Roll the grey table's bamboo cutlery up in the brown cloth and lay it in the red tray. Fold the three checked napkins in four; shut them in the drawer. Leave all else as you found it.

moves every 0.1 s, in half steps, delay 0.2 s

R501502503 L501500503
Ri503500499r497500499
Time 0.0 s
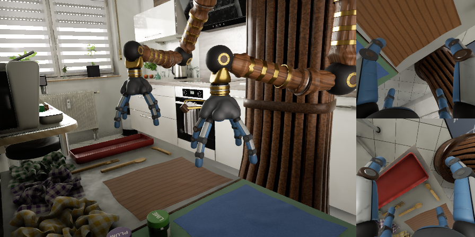C513 R454556505500600500572500431196t500390679i609500679m500609679r391500679e506491597 L529569432500600500427500569195t500610679i610500679m500390679r390500679e630519451

Ri513500494r487500494
Ri523500489r477500489 L499502502
Ri526500486r474500486
Ri521500486r479500486
Ri514500489r486500489
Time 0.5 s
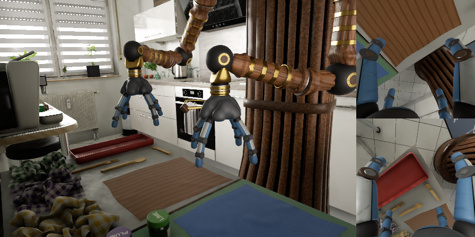C513 R454556505500600500572500431196t500390679i632500669m500609679r368500669e506491597 L529569432500600500427500569195t500610679i610500679m500390679r390500679e630519451

Ri505500495r495500495
Ri508500493r492500493
Ri505500496r495500496
Ri505500496r495500496e500516478
Ri502500498r498500498e517530468
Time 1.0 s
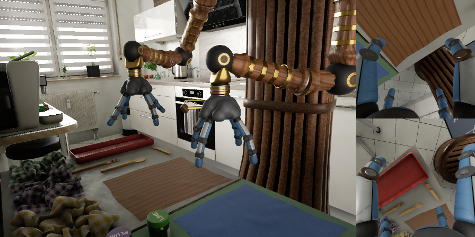C513 R454556505500600500572500431196t500390679i643500661m500609679r357500661e506491597 L529569432500600500427500569195t500610679i610500679m500390679r390500679e630519451

Re526538461
Re528540457
Ri503500497r497500497e527538455
Ri503500497r497500497e525536454
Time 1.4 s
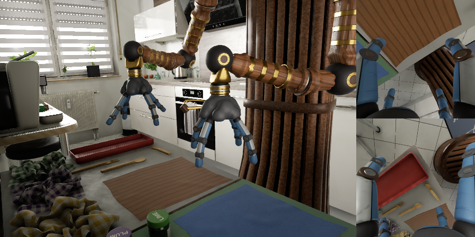C513 R454556505500600500573500431196t500390679i644500659m500609679r356500659e512495593 L529569432500600500427500569195t500610679i610500679m500390679r390500679e630519451

Re523534453
Re524534451
Re524532449
Re522530449
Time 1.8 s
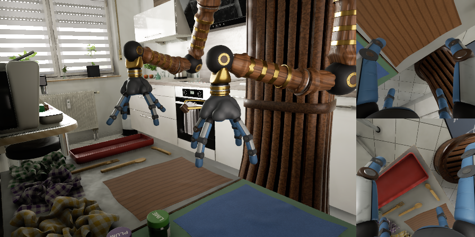C513 R454556505500600500573500431196t500390679i644500660m500609679r356500660e520502586 L529569432500600500427500569195t500610679i610500679m500390679r390500679e630519451

Re521528448
Re521528448
Re518526449
Re518524449
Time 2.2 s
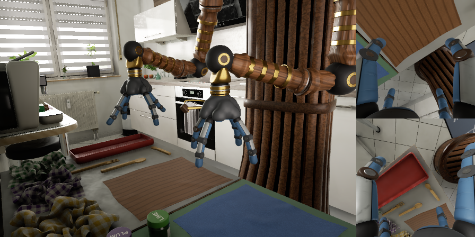C513 R454556505500600500573500431196t500390679i643500660m500609679r357500660e527507578 L529569432500600500427500569195t500610679i610500679m500390679r390500679e630519451

Re519522447
Re516520448
Re514518448
Re514518449
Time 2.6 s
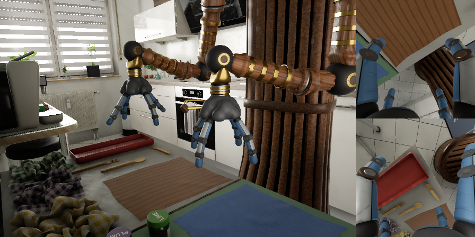C513 R454556505500600500572500431196t500390679i643500660m500609679r357500660e533512570 L529569432500600500427500569195t500610679i610500679m500390679r390500679e630519451

Re513516451
Re511514451
Re510512452
Re509512454
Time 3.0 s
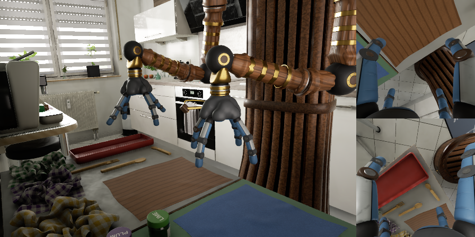C513 R454556505500600500573500431196t500390679i643500660m500609679r357500660e538515561 L529569432500600500427500569195t500610679i610500679m500390679r390500679e630519451

Re507510455
Re505510459
Re505508461
Re504508463
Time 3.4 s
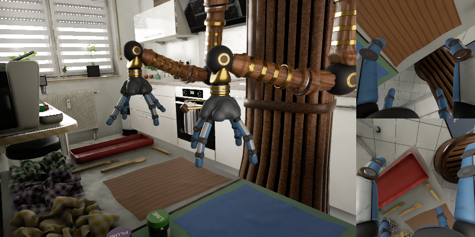C513 R454556505500600500573500431196t500390679i643500660m500609679r357500660e540516557 L529569432500600500427500569195t500610679i610500679m500390679r390500679e630519451

Re503506465
R499502502t500505500i503500498m500495500r497500498 L501500503500502500500t500495500i495500500m500505500r505500500
R499502497t500511500m500490500 L501498498500504500500t500489500i489500500m500511500r511500500
R500502496t500512500m500489500 L503496493500510500500t500489500i488500500m500512500r512500500
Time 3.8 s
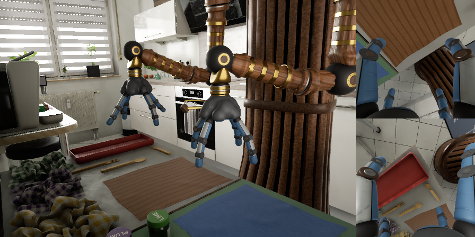C513 R454556505500600500573500431196t500390679i643500660m500609679r357500660e543517552 L529569432500600500427500569195t500610679i610500679m500390679r390500679e630519451

R499502491t500509500m500489500 L505492487500514500500t500491500i489500500m500511500r511500500
R499502487t500506500m500489500 L507490481498518499500t500494500i489500500m500511500r511500500
R498502484t500505500m500489500 L506488479498522499500t500495500i489500500m500511500r511500500
R498502482t500505500m500489500 L505488476500524500500t500494500i489500500m500511500r511500500
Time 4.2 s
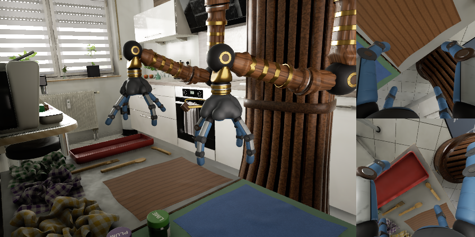C513 R454556503500600500573500431174t500404679i646500658m500597679r354500658e542517550 L530568430500600501433499574173t500597679i596500679m500404679r404500679e630519451

R498502482t500507500m500489500 L505488476500522500500t500493500i489500500m500511500r511500500
R498502484t500508500m500489500 L507488477500522500500t500492500i489500500m500511500r511500500
R498502484t500508500m500489500 L507488477498524499500t500492500i488500500m500511500r511500500
R498502482t500508500m500489500 L505488476498524499500t500491500i488500500m500512500r512500500
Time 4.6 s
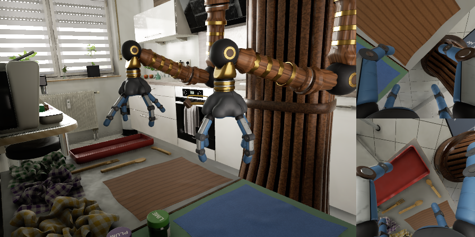C513 R453556498500600500572500431149t500412679i646500657m500581679r354500657e541518546 L531565423500600501448499586149t500588679i581500679m500419679r419500679e630519450

R498502482t500508500m500489500 L505488476500522500500t500491500i488500500m500512500r512500500
R498502484t500508500m500488500 L505490476500522500500t500491500i488500500m500512500r512500500
R498504484t500508500m500488500 L505490476498524499500t500491500i488500500m500512500r512500500
R498504484t500508500m500488500 L503490477498524499500t500490500i488500500m500512500r512500500
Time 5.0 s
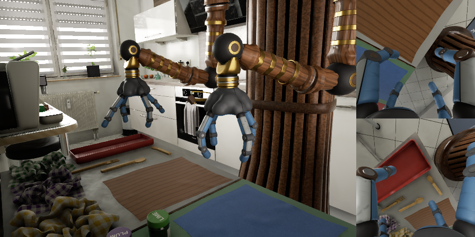C513 R453556494500600500572500431125t500423679i646500657m500568679r354500657e539518543 L533562417500600501465499594123t500576679i566500679m500433679r433500679e629519449

R498502484t500510500m500487500 L503490477500522500500t500488500i488500500m500512500r512500500
R498502484t500512500m500487500 L503490477500522500500t500488500i487500500m500513500r513500500
R498502482t500512500m500487494 L503490475498524499500t500488500i487500500m500513500r513500500
R498502482t500513499m500487488 L503492475498524499500t500487500i487500500m500513500r513500500
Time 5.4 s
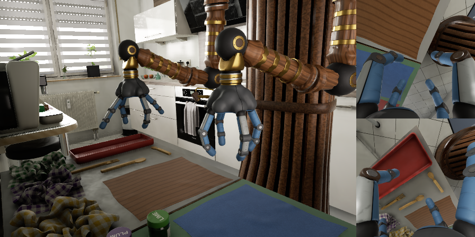C513 R452556490500600500572500431103t500432679i646500657m500555679r354500657e538518541 L533560412500600500481500598099t500565679i554500679m500446679r446500679e628519448

R498502484t500513499m500488486 L503492477500524500500t500487500i487500500m500513500r513500500
R498502484t500513496m500488490 L502492479500522500500t500487500i494500500m500506500r506500500
R498504484t500511492m500490495 L500494478498522499500t500487499i494500499m500506499r506500499
R499504487t500510490m500497498 L500494478498524499500t500487499m500504499r504500499
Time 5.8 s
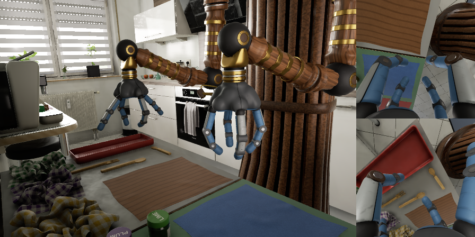C513 R452556485500600500572500431065t500451678i646500657m500536666r354500657e537519536 L534558406500600500502500600063t500546679i536500679m500463679r463500679e625519447

R500502485t500512488m500496499 L500494478500524500500t500495498i489500496m500511496r511500496
R498502484t500512492 L500496478500522500500t500500501i499500500m500501500r501500500
R498502484t500509496 L500496478500522500500t500499500i499500500m500501500r501500500
R498504484t500501502m500497499 L498496478498524499500t500490496i490500495m500510495r510500495
